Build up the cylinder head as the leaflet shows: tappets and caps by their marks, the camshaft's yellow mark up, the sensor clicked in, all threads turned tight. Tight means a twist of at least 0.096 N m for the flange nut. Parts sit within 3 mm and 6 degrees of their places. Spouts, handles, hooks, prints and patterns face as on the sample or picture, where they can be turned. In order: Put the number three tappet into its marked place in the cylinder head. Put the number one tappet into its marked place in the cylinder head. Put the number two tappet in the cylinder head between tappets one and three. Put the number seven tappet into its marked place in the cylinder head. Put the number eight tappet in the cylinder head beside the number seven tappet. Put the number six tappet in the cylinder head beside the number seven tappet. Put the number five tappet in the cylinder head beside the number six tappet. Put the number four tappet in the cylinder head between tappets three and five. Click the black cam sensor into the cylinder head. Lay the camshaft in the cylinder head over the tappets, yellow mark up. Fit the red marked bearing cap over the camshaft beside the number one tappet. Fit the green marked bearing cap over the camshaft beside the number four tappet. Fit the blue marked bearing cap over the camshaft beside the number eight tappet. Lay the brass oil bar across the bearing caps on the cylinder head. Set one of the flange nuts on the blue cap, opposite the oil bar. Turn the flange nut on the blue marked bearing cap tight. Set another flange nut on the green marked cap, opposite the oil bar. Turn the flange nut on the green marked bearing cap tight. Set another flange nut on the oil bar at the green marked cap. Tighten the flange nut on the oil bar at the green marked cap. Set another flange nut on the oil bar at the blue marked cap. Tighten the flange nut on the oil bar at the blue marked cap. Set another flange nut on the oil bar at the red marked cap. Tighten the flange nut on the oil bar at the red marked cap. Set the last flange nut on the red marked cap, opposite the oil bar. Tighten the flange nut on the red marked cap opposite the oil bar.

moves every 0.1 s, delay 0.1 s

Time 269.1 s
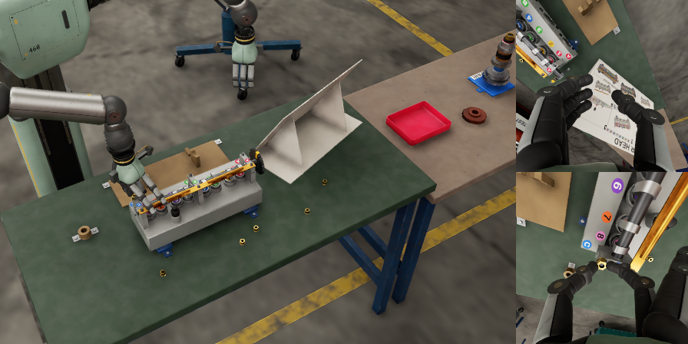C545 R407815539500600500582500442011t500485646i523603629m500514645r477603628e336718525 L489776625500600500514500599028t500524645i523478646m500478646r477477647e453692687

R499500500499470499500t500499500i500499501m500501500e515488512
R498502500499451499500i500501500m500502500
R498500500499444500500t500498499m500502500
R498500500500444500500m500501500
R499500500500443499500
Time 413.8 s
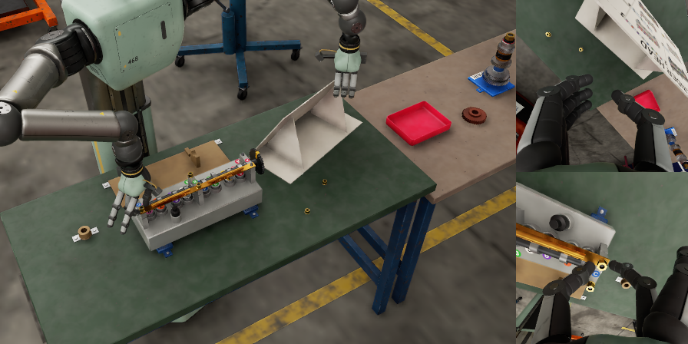C545 R414815527500600500457500410020t500481645i523602629m500518647r477603629e352711500 L565776614500600500514500599028t500524645i523478646m500478646r477477647e528691678

R498500500500488500500
R499500500
hold
R498500500500500500500t500502500m500498500
Rt500505500m500495500
R498500499m500495500
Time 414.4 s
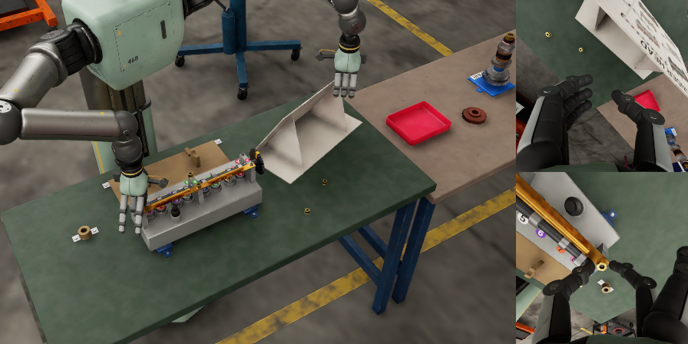C545 R414815527500600500485500401019t500481645i523602629m500518647r477603629e353711500 L565776614500600500514500599028t500524645i523478646m500478646r477477647e528691678

Rt500505500m500495500
Rt500501500m500495500
Rm500497500
Rt500510495i500498502m500485493r500498502
Rt500521490i500495504m500472484r500494505
Rt500528485i500494505m500463475
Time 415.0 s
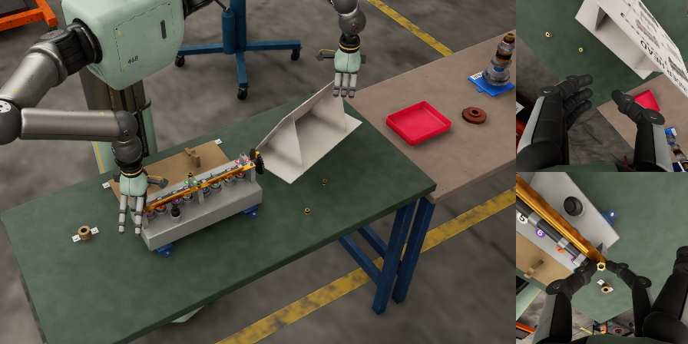C545 R414815527500600500485500401009t500484645i523601630m500511647r477602630e353711500 L565776614500600500514500599028t500524645i523478646m500478646r477477647e528691678

Ri500503497r500503497
Rt500526486
hold
hold
hold
hold
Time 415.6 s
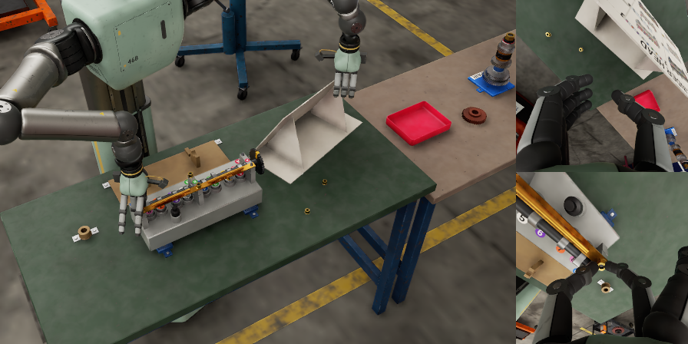C545 R414815527500600500485500401007t500486644i523603628m500511646r477604628e353711500 L565776614500600500514500599028t500524645i523478646m500478646r477477647e528691678

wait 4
R498500500500510500500
R498500500500521500500
R498500500501529500500
R498500500501535500500e504500499
R498500500500540500500
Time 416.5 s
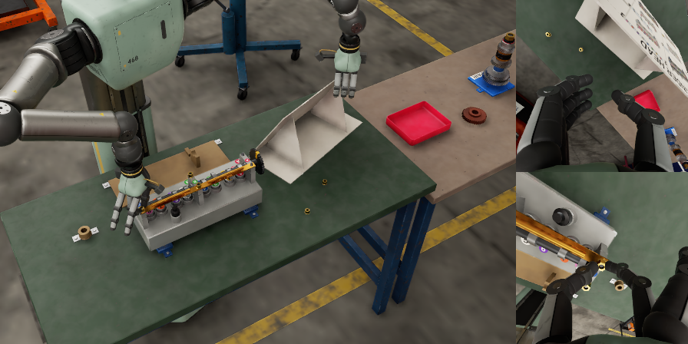C545 R414815527500600500453500412007t500486644i523603628m500511646r477604628e352712500 L565776614500600500514500599028t500524645i523478646m500478646r477477647e528691678

R498500500500543500500
R498500500501545500500
R498500500501546500500e504500499
R498500500501545500500
R498500500500545500500
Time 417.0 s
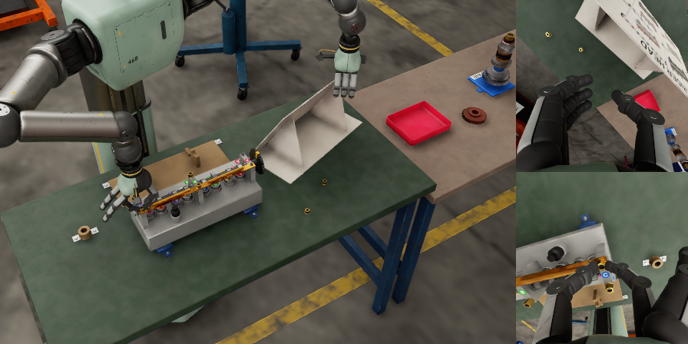C545 R414815527500600500403500475007t500486644i523603628m500511646r477604628e352713500 L565776614500600500514500599028t500524645i523478646m500478646r477477647e528692678

R498500500500545500500
R498500500501545500500e508500500
R498500500501545500500
R498500500501546500500
R499500500501546500500
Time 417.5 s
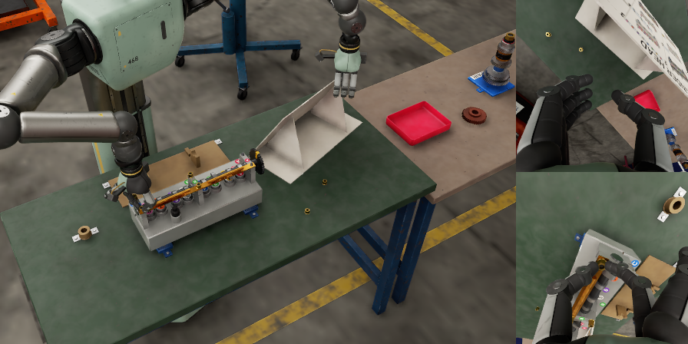C545 R414815527500600500418500557007t500486644i523603628m500511646r477604628e351714500 L565776614500600500514500599028t500524645i523478646m500478646r477477647e528692678

R499500500501545500500e507500499
R499500500500545500500
R499500500500546500500
R499500500501545500500
R499500500501545500500e506499499
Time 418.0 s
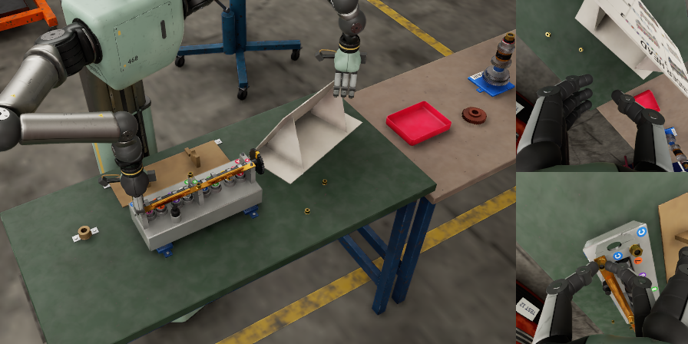C545 R414815527500600500490500599007t500486644i523603628m500511646r477604628e351715500 L565776614500600500514500599028t500524645i523478646m500478646r477477647e528691678

R499500500501545500500
R499500500500544500500
R499500500500542500500
R499500500501539500500
R499500500501536500500e505500499
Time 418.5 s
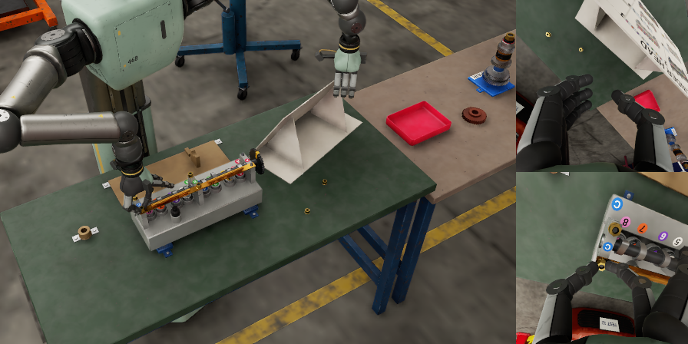C545 R414815527500600500565500576007t500486644i523603628m500511646r477604628e351716500 L565776614500600500514500599028t500524645i523478646m500478646r477477647e528691678

R499500500500531500500
R499499500500527500500
R499500500500524500500
R499500500501520500500
R499500500501515500500
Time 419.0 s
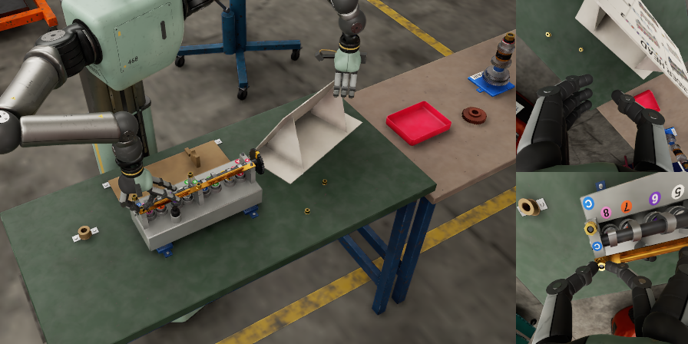C545 R414815527500600500595500532007t500486644i523603628m500511646r477604628e351717500 L565776614500600500514500599028t500524645i523478646m500478646r477477647e528692678

R499500500500509500500
hold
hold
R499500500500507499500
R499500500500514499500e507497500
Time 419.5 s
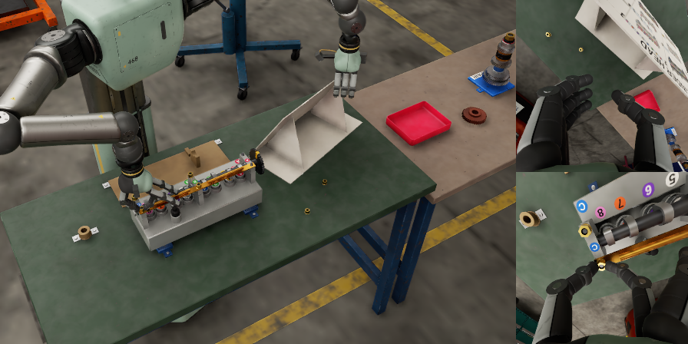C545 R414815527500600500598500520007t500486644i523603628m500511646r477604628e351718500 L565776614500600500514500599028t500524645i523478646m500478646r477477647e528692678

R499500500500514500500
R499500500500511500500
R499500500500507500500
hold
hold
